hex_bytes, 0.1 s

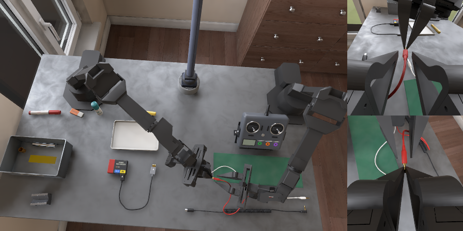R 141 897 138, 60 73 -32, -34 -12 -93, 2. L 179 896 125, -90 34 28, 28 -5 96, 22. Camera 999, 1 92 39, 100 -1 0

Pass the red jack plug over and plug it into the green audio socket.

800800800800800800FFF800800800800800800CA0
